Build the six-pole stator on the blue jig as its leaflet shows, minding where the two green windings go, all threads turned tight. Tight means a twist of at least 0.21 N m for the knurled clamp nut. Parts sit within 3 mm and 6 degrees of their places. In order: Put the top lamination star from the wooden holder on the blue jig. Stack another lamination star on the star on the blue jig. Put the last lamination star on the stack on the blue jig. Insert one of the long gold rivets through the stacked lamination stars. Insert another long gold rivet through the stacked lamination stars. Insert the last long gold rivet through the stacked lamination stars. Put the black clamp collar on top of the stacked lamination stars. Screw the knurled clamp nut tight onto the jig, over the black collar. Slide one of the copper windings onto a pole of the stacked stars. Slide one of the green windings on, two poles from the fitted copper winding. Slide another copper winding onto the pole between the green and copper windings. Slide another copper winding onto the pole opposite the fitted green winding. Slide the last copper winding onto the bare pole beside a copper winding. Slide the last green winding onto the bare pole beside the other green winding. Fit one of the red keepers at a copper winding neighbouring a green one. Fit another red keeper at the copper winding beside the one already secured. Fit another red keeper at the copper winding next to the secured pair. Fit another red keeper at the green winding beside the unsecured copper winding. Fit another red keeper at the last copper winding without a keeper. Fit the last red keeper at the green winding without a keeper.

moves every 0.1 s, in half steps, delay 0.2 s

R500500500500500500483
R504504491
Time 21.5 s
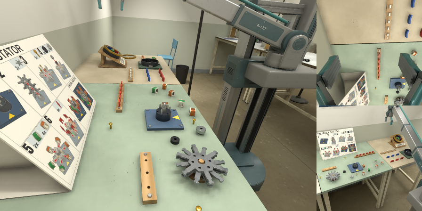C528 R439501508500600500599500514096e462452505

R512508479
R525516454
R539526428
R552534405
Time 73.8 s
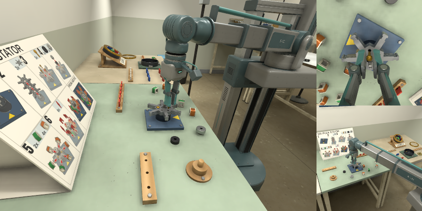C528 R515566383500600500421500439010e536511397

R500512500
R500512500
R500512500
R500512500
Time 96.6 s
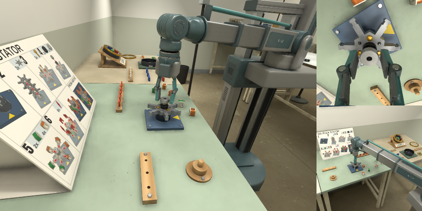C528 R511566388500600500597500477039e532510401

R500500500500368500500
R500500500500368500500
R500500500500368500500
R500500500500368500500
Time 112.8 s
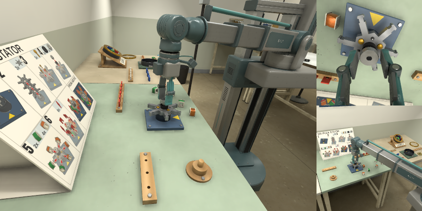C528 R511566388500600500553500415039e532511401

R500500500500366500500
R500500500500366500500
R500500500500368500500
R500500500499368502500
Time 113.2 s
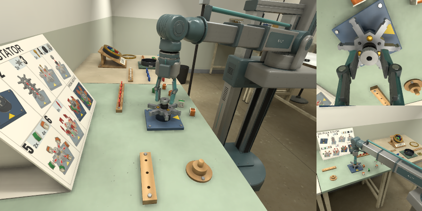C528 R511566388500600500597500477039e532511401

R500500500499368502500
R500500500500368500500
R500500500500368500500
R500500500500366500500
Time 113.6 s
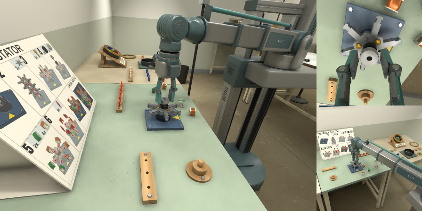C528 R511566388500600500585500553039e532511402

R502500501500366500500
R502500501500390500500
R500500500500432500500
hold
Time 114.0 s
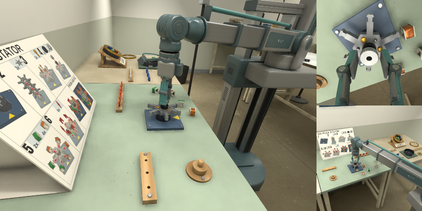C528 R511566388500600500523500597039e532511401

hold
R500500500499500502461
hold
hold
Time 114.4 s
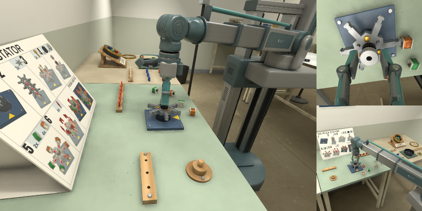C528 R511566388500600500503500600039e532511401

R500500500500500500500
hold
hold
hold
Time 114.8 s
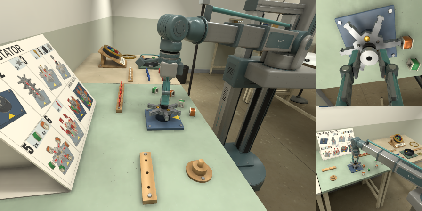C528 R511566388500600500503500600031e532511402

hold
R500502500500544500500
R500502500500588500500
R500502500501618498500
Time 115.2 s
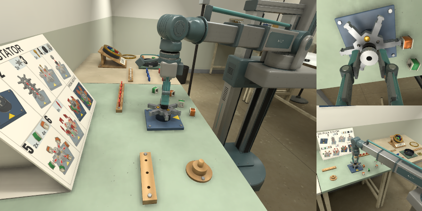C528 R511566388500600500504500600031e532511402

R500502500501628498500
R500502500500632500500
R500502500500632500500
R500502500500632500500
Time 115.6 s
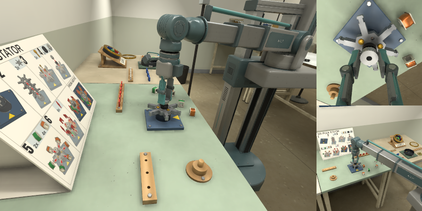C528 R511566388500600500565500576031e532511401

R500502500500632500500
R500502500500634500500
R500502500500634500500
R500502500500634500500
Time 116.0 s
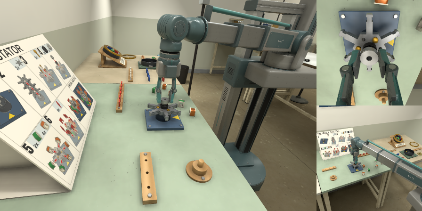C528 R511566388500600500600500508031e532511401

R500502500500632500500
R500502500498632499500
R500502500498632499500
R500502500498634499500
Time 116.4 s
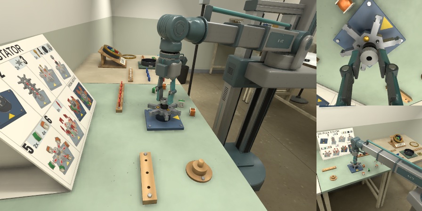C528 R511566388500600500576500435031e532511401

R500502500498634499500
R500502500498632499500
R500502500498632499500
R500502500498632499500
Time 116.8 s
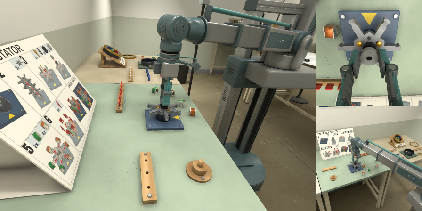C528 R511566388500600500507500400031e532511401

R500502500498634499500
R500502500498634499500
R500502500500634500500
R500502500500632500500
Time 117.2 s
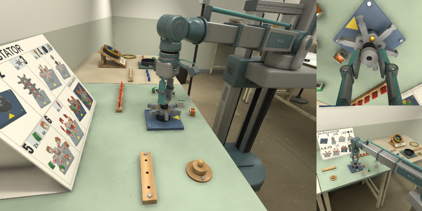C528 R511566388500600500435500424031e532511401

R500502500500632500500
R500502500500632500500
R500502500500632500500
R500502500500634500500
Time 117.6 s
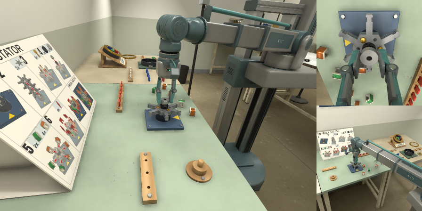C528 R511566388500600500400500492031e532511401

R500502500500626500500
R500502500500590500500
hold
hold
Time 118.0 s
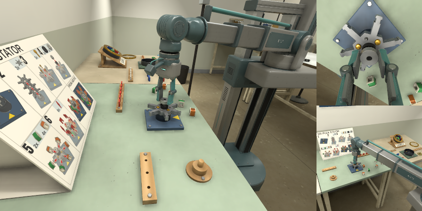C528 R511566388500600500422500563031e532511401

R500500500500504500500
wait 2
R500500500500500500510
R500500500500500500508
hold
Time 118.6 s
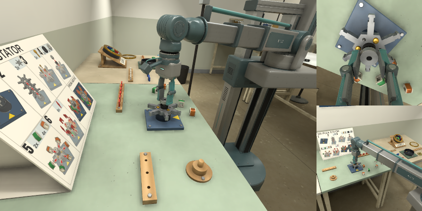C528 R511566388500600500431500573031e532511401

hold
hold
hold
R500500500500476500500
R500500500500434500500
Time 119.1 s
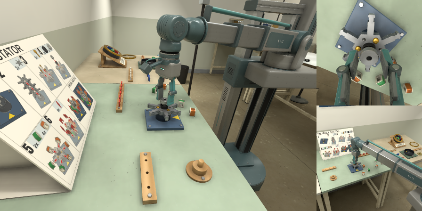C528 R511566388500600500431500573039e532511401

R500502500500398500500
R500502500500378500500
R500500500500370500500
R500500500500368500500
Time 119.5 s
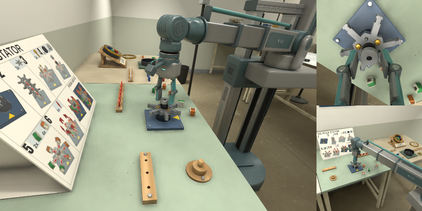C528 R511566388500600500413500549039e532511401

R500500500500368500500
R500500500500368500500
R500500500500366500500
R500500500500366500500
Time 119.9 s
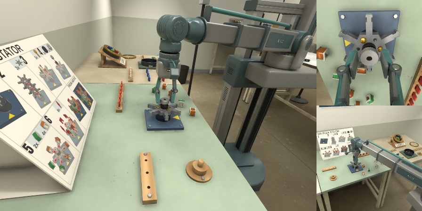C528 R511566388500600500403500474039e532511401

R500500500500366500500
R500500500500368500500
R500500500500368500500
R500500500500368500500
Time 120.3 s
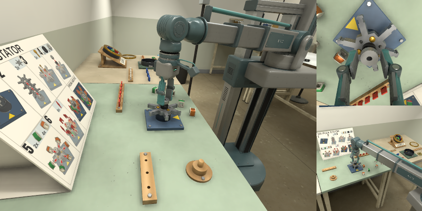C528 R511566388500600500450500413039e532511401

R500500500500368500500
R500500500500368500500
R500500500500368500500
R500500500500366500500
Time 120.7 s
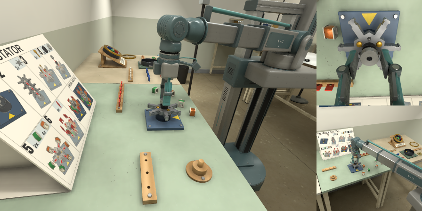C528 R511566388500600500526500403039e532511401

R500500500500366500500
R500500500500366500500
R500500500500368500500
R500500500500368500500
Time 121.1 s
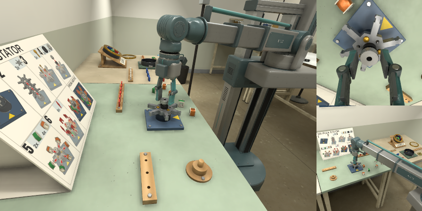C528 R511566388500600500587500450039e532511401

R500500500500368500500
R500500500500368500500
R500500500500368500500
R500500500500366500500
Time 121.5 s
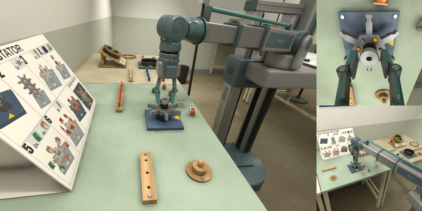C528 R511566388500600500599500516039e532511401

R500500500500366500500
R500500500499368502500
R500500500499392502500
R500500500500432500500
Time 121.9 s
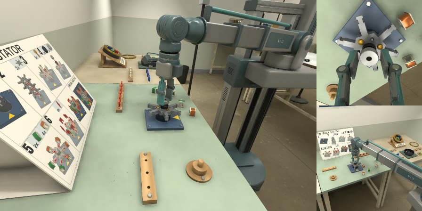C528 R511566388500600500550500587039e532511401

hold
hold
R500500500500498500461
hold
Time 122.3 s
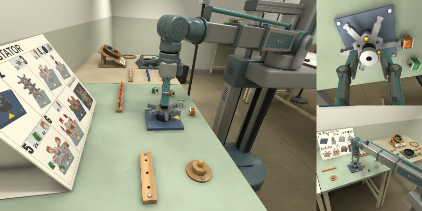C528 R511566388500600500505500600039e532511401

hold
hold
hold
hold
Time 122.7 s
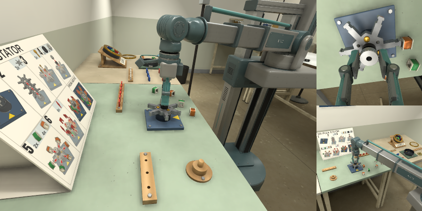C528 R511566388500600500502500600032e532511401

hold
hold
R500500500500546500500
R500500500500590500500
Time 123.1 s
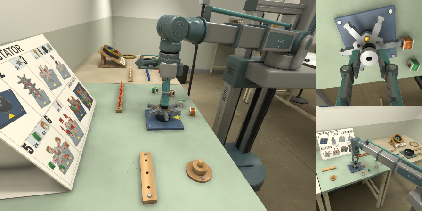C528 R511566388500600500502500600031e532511401

R500500500500622500500
R500500500500632500500
R500500500500634500500
R500500500500636500500
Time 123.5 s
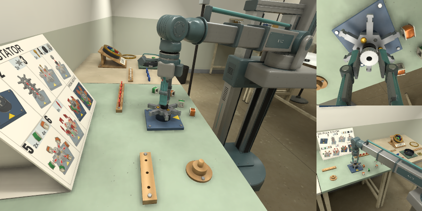C528 R511566388500600500542500591031e532511401

R500500500500636500500
R500500500500636500500
R500500500500636500500
R500500500500636500500
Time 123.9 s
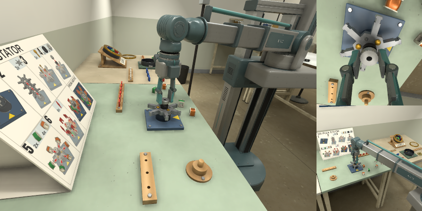C528 R511566388500600500594500534031e532511401

R500500500500636500500
R500500500500636500500
R500500500500636500500
R500500500500636500500
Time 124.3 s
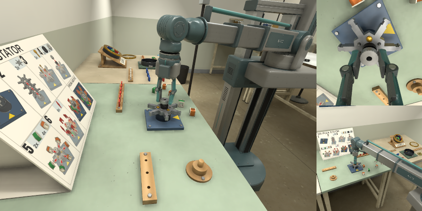C528 R511567388500600500590500456031e532511401

R500500500500636500500
R500500500500636500500
R500500500500634500500
R500500500500634500500
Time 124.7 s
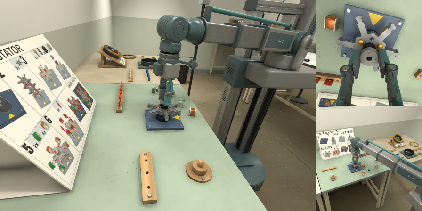C528 R511567388500600500530500405031e532511401

R500500500500636500500
R500500500500636500500
R500500500500636500500
R500500500500632500500
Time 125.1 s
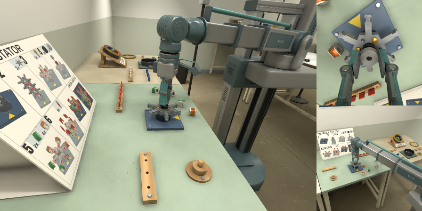C528 R511567388500600500453500412031e532511401

R500500500500614500500
R500500500500594500500
R500500500500576500500
R500500500500566500500
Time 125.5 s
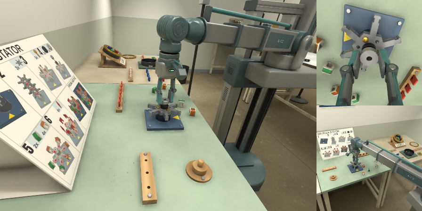C528 R511567388500600500405500469031e532511401

R500500500500558500500
R500500500500552500500
R500500500500538500500
R500500500500526500500
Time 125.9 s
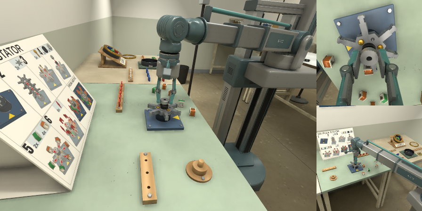C528 R511567388500600500400500510031e532511401

R500500500500518500500
R500500500500514500500
R500500500500512500500
R500500500500514500500
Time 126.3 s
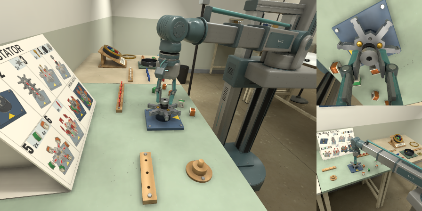C528 R511567388500600500404500528031e532511401

R500500500500518500500
R500500500500522500500
R500500500500524500500
R500500500500524500500
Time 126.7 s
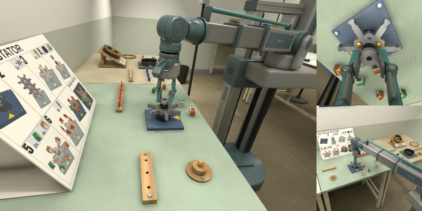C528 R511567388500600500407500536030e532511401

hold
R500500500500508500500
hold
hold
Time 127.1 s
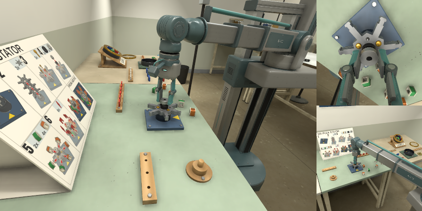C528 R511567388500600500412500547029e532511401

hold
R500500500500512500500
R500500500500520500500
R500500500500520500500
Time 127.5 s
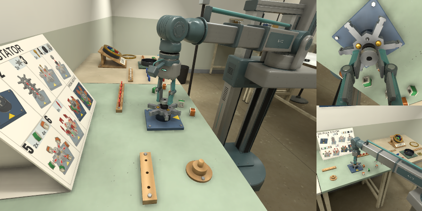C528 R511567388500600500413500548029e532511401

hold
hold
hold
hold
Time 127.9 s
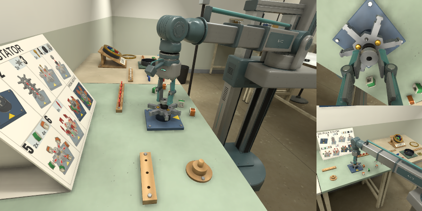C528 R511567388500600500417500556029e532511401

R500500500500502500510
hold
hold
hold
hold
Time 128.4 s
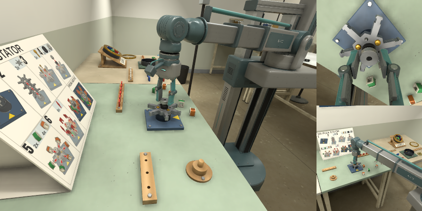C528 R511567388500600500417500556039e532511401

hold
R500486500
R500474500
R501460503500498500500
R502458510500494500500
R501468531500478500500
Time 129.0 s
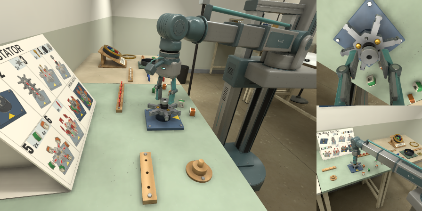C528 R511565388500600500418500557039e532510401

R501488555500458500500
R501512581500442500500
R501532599500432500500
R506552595500428500500
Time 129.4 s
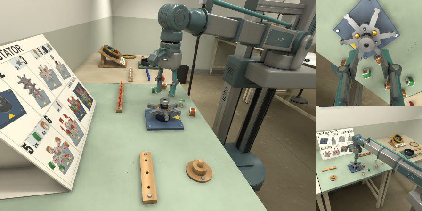C528 R511559393500600500412500547039e532505405

R510564579500428500500
R511560549500438500500
R508548526500454500500
R505528509500472500500
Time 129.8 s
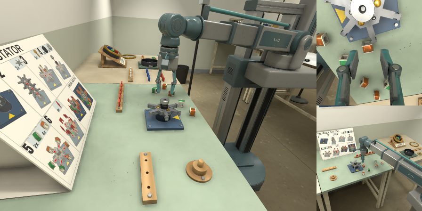C528 R512567408500600500400500508039e534511419

hold
hold
hold
hold
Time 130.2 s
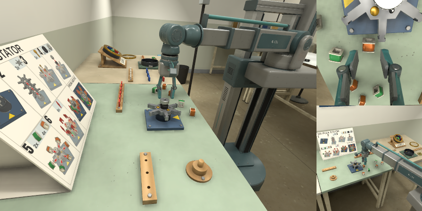C528 R513573411500600499401500486039e536517422

R501512503502512501500
R502526505502522501500
R502536505500520500500
R503540503
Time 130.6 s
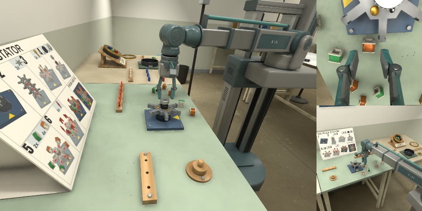C528 R513574412500600500401500489039e536517422

R502538501
R502534501
R500522500
hold
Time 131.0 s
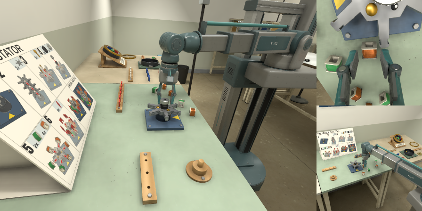C528 R514581412500600500400500496039e536523423

hold
R500502500500500500461
hold
R500500500
hold
